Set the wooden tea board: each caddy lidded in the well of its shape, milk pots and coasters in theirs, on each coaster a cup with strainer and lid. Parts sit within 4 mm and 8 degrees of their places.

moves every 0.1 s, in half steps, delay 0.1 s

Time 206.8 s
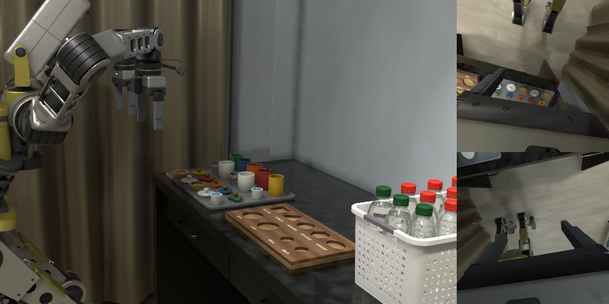C513 R449570596500600500548500413110e426522528 L421573666500600500451500587110e377531721

hold
R500496500 L500494500
R500482500e500482500 L500482500e500482500
R500464500e500464500 L500466500e500464500
R500452500e500454500 L500454500e500454500
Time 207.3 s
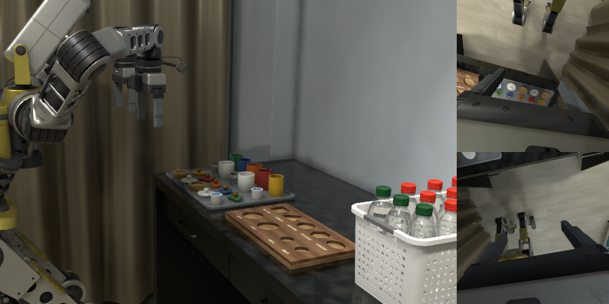C513 R449565596500600500549500413110e426519528 L421569666500600500451500587110e377527721

R500448500e499454502 L500448500e500454497
R500452500e499456502 L500450500e500456497
R500458500e500460500 L500458500e500460500
R500462500e500460500 L500462500e500460500
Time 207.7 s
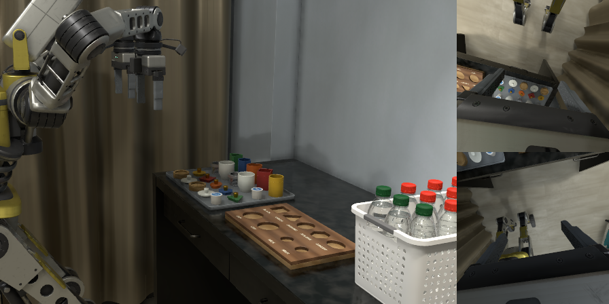C513 R449555596500600500549500413110e426509528 L421558666500600500451500587110e377518721

R500466500e501460498 L500466500e502462501
R500474500e502466497 L500476500e500466503
L500490500
hold
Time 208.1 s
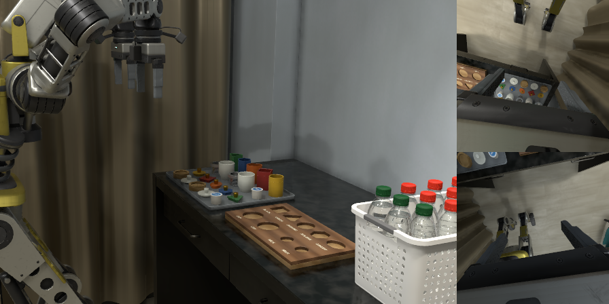C513 R449550596500600500548500413110e426502528 L421553666500600500451500587110e377511721

hold
hold
hold
B500500499
R500500500 B500500495
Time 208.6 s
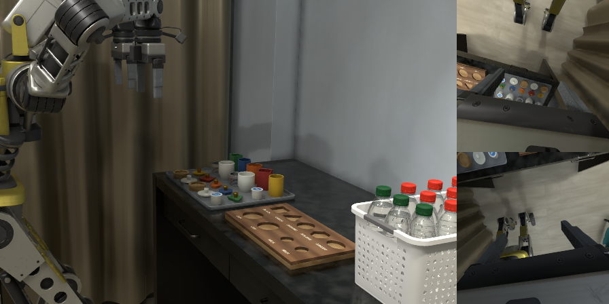C513 R449550596500600500548500413110e426503528 L421553666500600500451500587110e377511721

B500500488
B500500480
B500500473
B500500466
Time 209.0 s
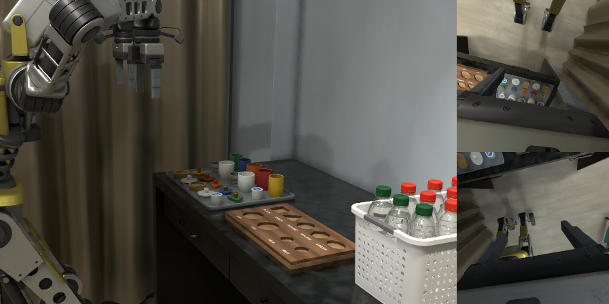C513 R448550591500600500545500410110e421503524 L423553662500600500455500589110e382511720

L501500498 B500500459
R500500497 B500500452
B500500445
B500500440
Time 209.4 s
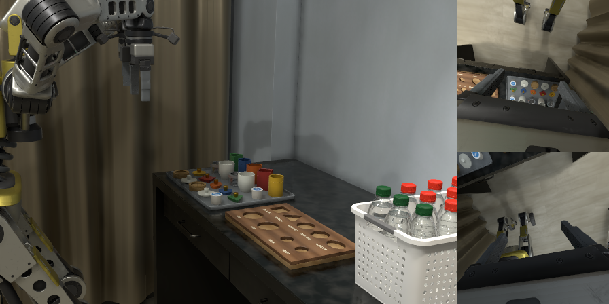C513 R443550576500600500530500405110e407503514 L429553651500600500469500595110e397511714

B500500435
B500500431
B500500427
B500500423
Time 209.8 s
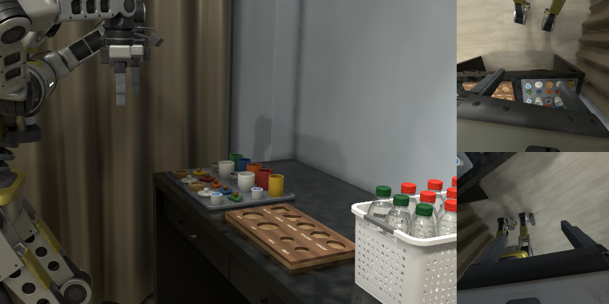C513 R433550558500600500510500400110e385503505 L435553634500600500490500599110e416511702

B500500420
B500500419
B500500418
B500500417
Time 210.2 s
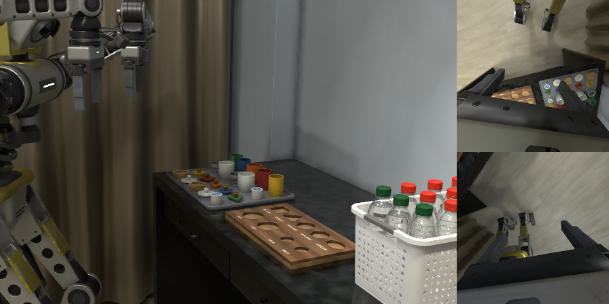C513 R419550542500600500489500401110e356503500 L436553615500600500511500599110e435511684

B500500416
B500500417
B500500419
B500500421
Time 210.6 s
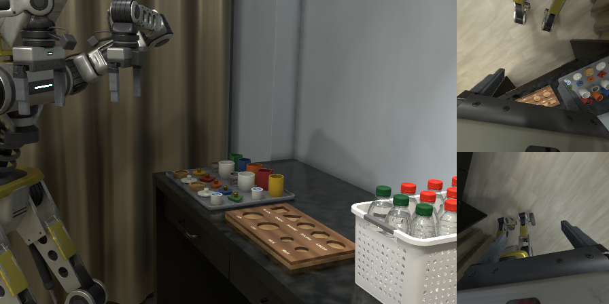C513 R398550527500600500464500407110e327503502 L433553594500600500536500593110e449511661

B500500424
B500500428
B500500432
B500500437
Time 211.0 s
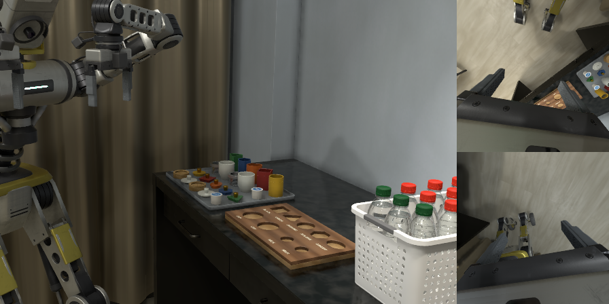C513 R376550519500600500444500417110e303503510 L426553576500600500556500583110e456511638

B500500442
B500500448
B500500454
B500500460
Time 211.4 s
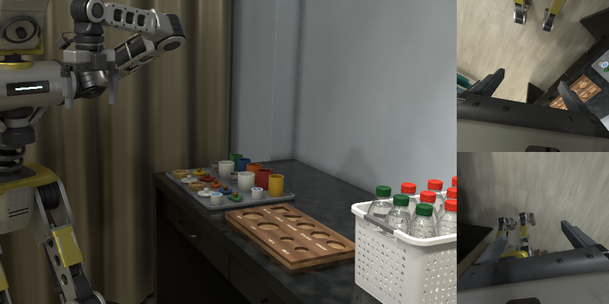C513 R358550516500600500429500429110e286503519 L417553563500600500570500571110e458511621

B500500467
R502500501 B500500475
B500500483
R503500500 L502500501 B500500490
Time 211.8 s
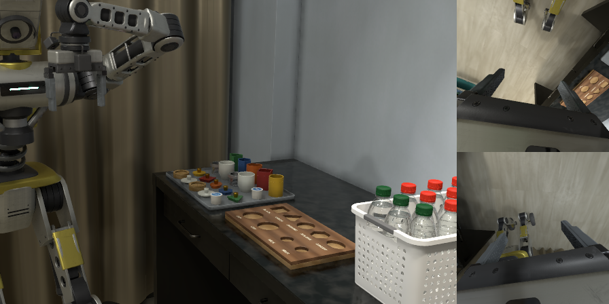C513 R350550516500600500424500435110e279503525 L413553558500600500576500566110e458511612

B501500498
B507500509
B517500521
B528501533
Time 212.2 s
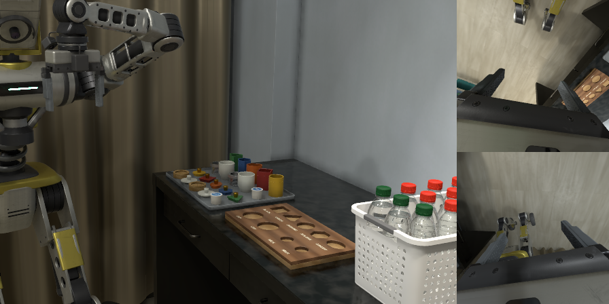C513 R352550515500600500425500434110e283503521 L414553557500600500575500566110e460511612

L504502498 B538502544
R503500500 B546502554
B552503562
R503500500 B557503569
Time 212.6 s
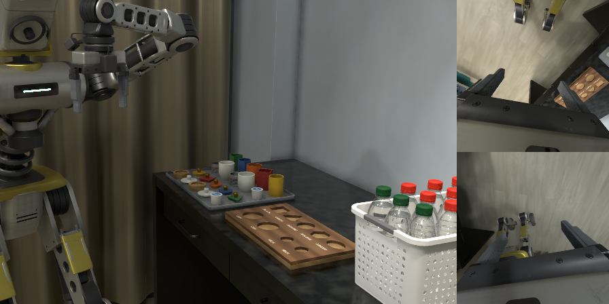C513 R379550503500600500435500424110e312502498 L434553555500600500565500576110e473511616

L502500501 B562504574
B564505576
B564505577
R502500501 B563504576
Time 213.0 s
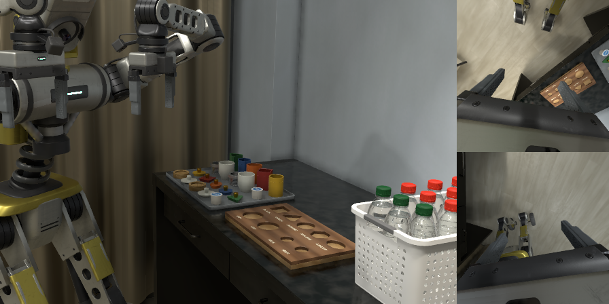C513 R424550494500600500453500411110e361502474 L466553556500600500546500589110e490511625

B561504573
B556504567
B550503561
R496498502 B543502552
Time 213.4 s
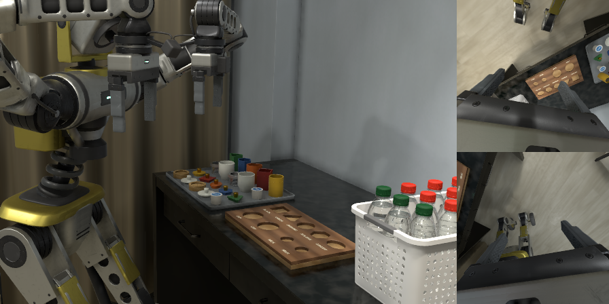C513 R467550494500600500473500404110e408502462 L495553565500600500526500596110e504511637

B535501542
B525501530
B515501519
hold
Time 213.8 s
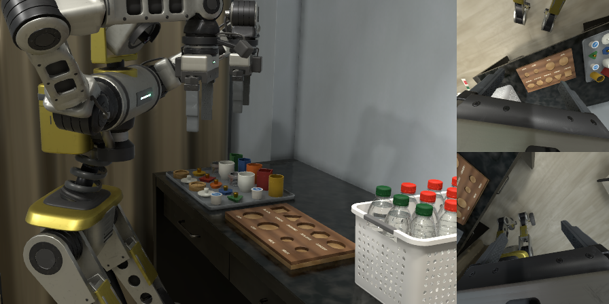C513 R490550499500600500485500401110e431502460 L510553572500600500515500599110e509511643

R496500499
hold
L500500497
hold
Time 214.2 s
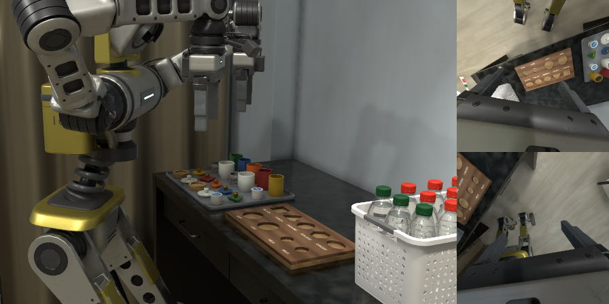C513 R490550499500600500485500401110e431503459 L510553572500600500514500599110e509511643

hold
hold
L499510504500490500460
L501518511500480500460
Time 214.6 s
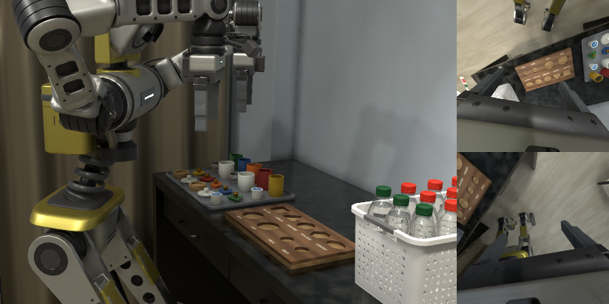C513 R490550499500600500485500401110e431503459 L510554572500600500511500599099e509511643

L504518534500472500460
L506516555500466500479
L507518563500464500500
L508522562500464500500
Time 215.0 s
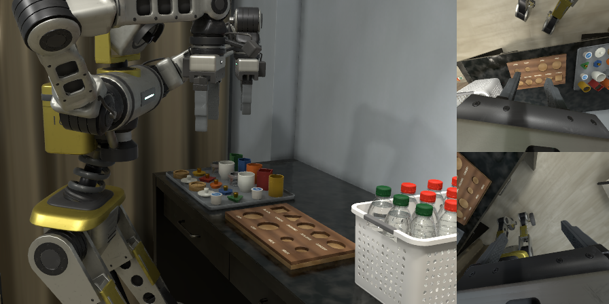C513 R491550499500600500485500401110e431503459 L511558584500600500484500599049e507513653

L506524560500462500500e479512560
L506526560500462500500e476512557
L506526560500464500500e474516556
L506526560502464501500
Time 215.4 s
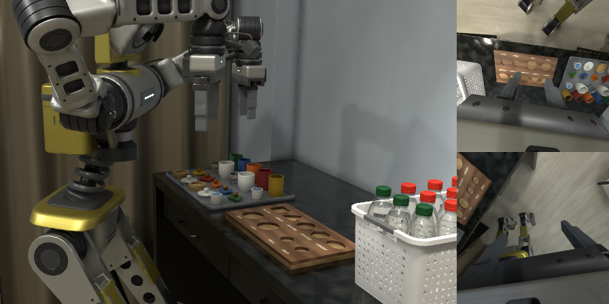C513 R490550499500600500485500401110e431503459 L513563595500600500460501592049e502517667

L506524560502464501500
L508526559500464500500
L508526559500462500500
L506526560500462500500
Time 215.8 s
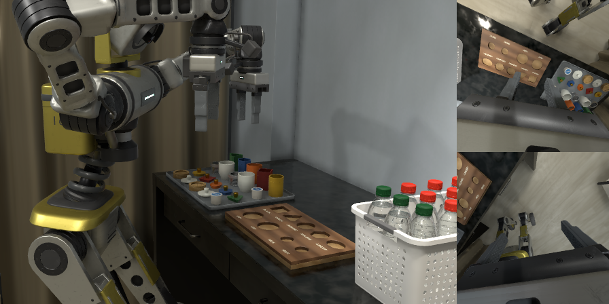C513 R491550499500600500485500401110e431503459 L514569608500600500436500577049e496522678

L505526559500464500500
L505526559502464501500
L506526560502464501500e461522538
L506526560501464498500
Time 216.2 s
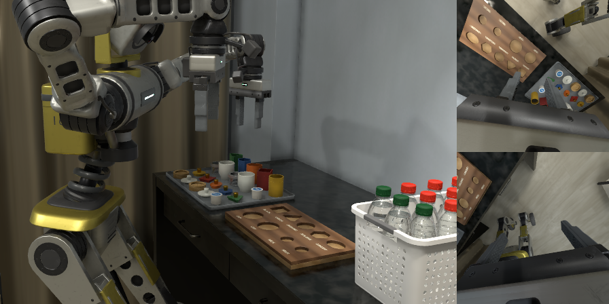C513 R491550499500600500485500401110e431503459 L515575622499600500418500557049e487529688

L506526560501462498500
L506526560500462500500
L508526559500464500500
L508526559500464500500
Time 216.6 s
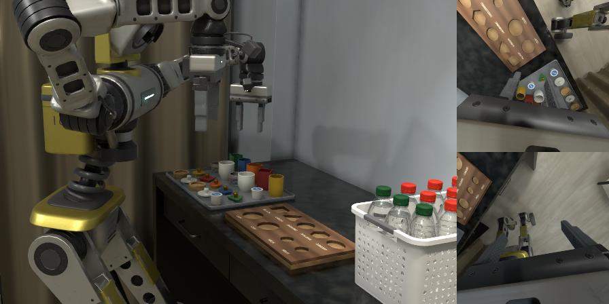C513 R491550499500600500485500401110e431503459 L517581635500600499405500532049e478536695

L506526560502462501500
L506526560502462501500
L506526560501464498500
L506526560501464498500
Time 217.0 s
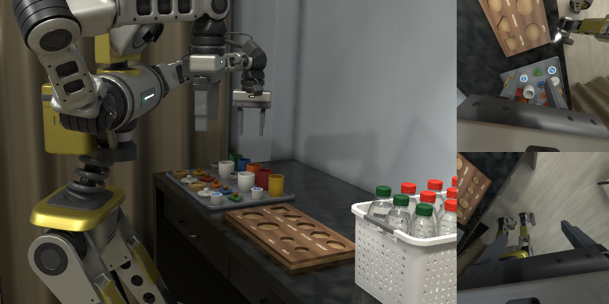C513 R491550499500600500485500401110e431503459 L518586648500600500400500504049e469542700

L505526559500464500500
L508526559500464500500
L508526559500464500500
L506526560500462500500
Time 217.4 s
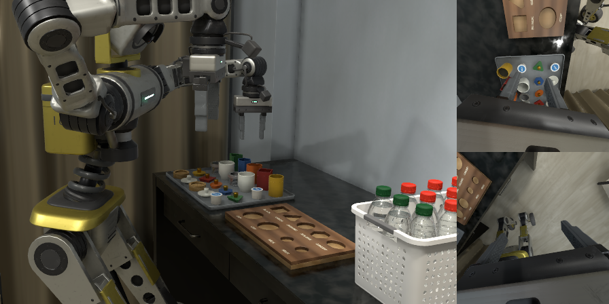C513 R491550499500600500485500401110e431503459 L519592661500600499403500477049e460547702

L506526560501462498500
L505526559502464501500
L508526559502464501500
L508526559500464500500
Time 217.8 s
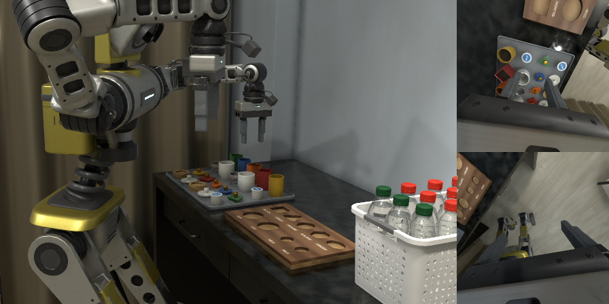C513 R491550499500600500485500401110e431503459 L521598674499600500413499450049e455549703

L506526560501462498500
L506526560501462498500e483510499
L506526560500464500500e487512500
L508526559500464500500
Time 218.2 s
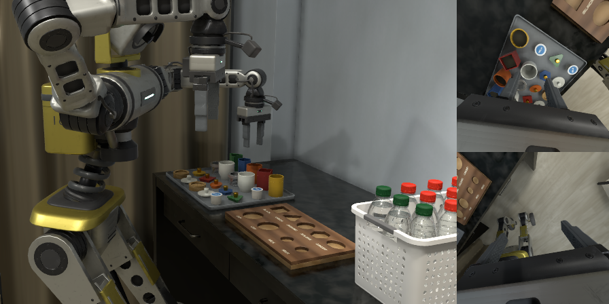C513 R491550499500600500485500401110e431502459 L522604687500600499430500428049e452551703

L506526560500464500500
L505526559501464498500
L506526558501464498500
L508528559502462501500
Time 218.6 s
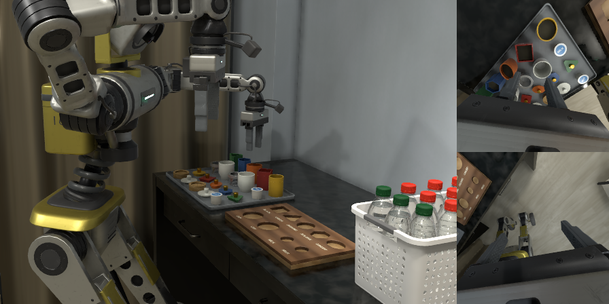C513 R490550499500600500485500401110e431503459 L523610702500600500456500410049e451551703

L508528559502462501500
L506528558501464498500
L507528550501464498500
L504528541500464500500
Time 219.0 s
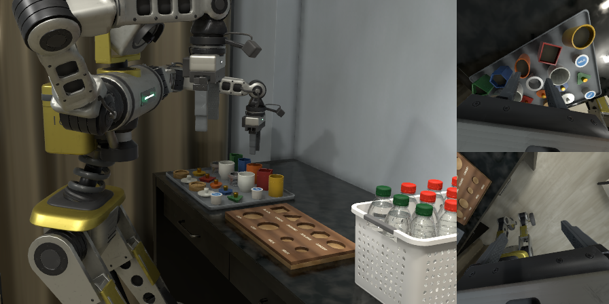C513 R490550499500600500485500401110e431503459 L524616712500600500479500402049e454550703

L502524530500470500500
L501518518501478498500
L501510508501488498500
L500502503500496500500
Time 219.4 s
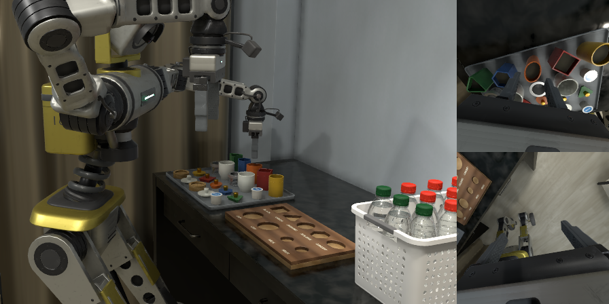C513 R491550499500600500485500401110e431503459 L525620717500600500497500400049e455550703

hold
hold
hold
L501516498500504500500
L501534498500508500500
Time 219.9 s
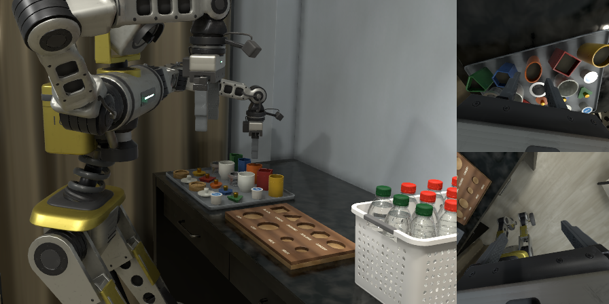C513 R490550499500600500485500401110e431503459 L525621717500600500496500400049e456550703

L500546500
L500548500
L500538500
L500526500
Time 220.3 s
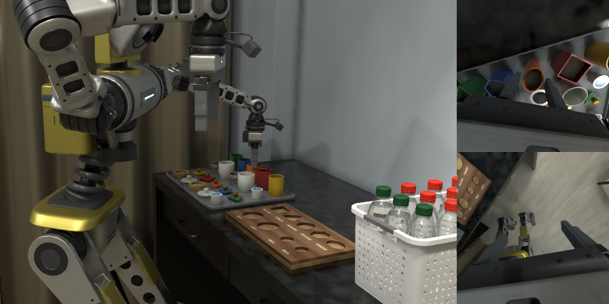C513 R491550499500600500485500401110e431503459 L525630717500600500493500400049e459549702

L500516500
L499508502
L500502500
hold
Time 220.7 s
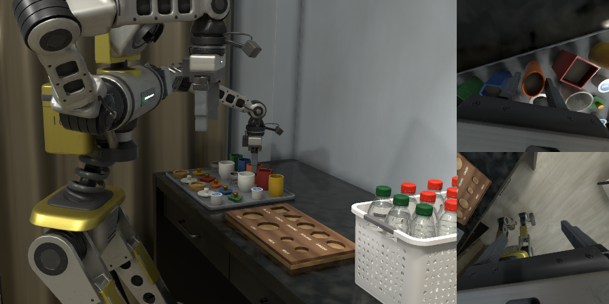C513 R491550499500600500485500401110e431503459 L525633717500600500493500400049e460549702

hold
hold
L500500500500500500487
hold
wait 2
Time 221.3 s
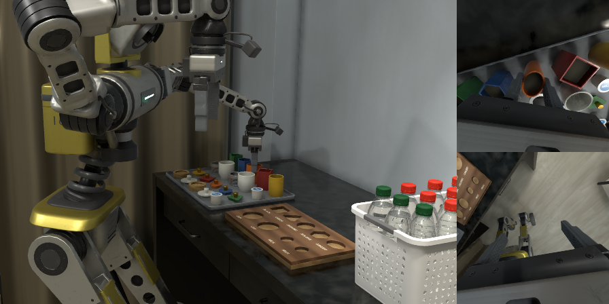C513 R491550499500600500485500401110e431503459 L525633717500600500493500400039e460549702

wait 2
L500486500
L500468500
L502444501500504500500
L500426500500510500500
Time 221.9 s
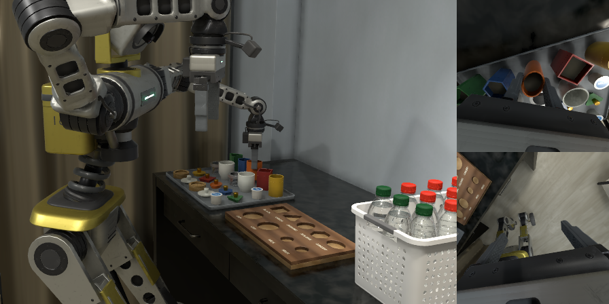C513 R491550499500600500485500401110e431503459 L525624717500600500491500400039e457549702

L502410491500514500500
L506404479500516500500
L516424449500518500500
L525452421500520500500
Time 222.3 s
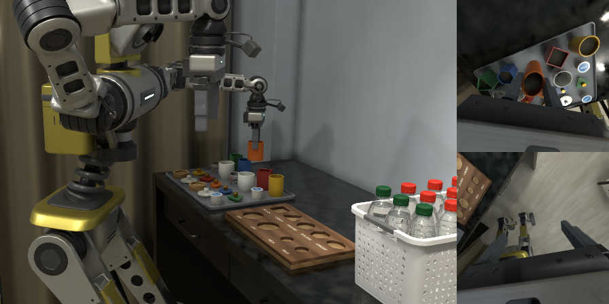C513 R490550499500600500485500401110e431502459 L526607711501600500481500402039e454549703

L532480403500520503500
L531500398499518502500
L532510396500518500500
L532512396500518500500
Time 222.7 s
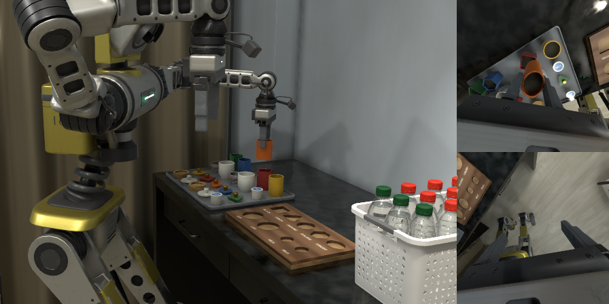C513 R491550499500600500485500401110e431502459 L533606690500600501467501406039e462547702

L532514396498518499500
L531514398498518499500e558484477
L531514398498518499500e564482473
L534512397500518500500e567484469
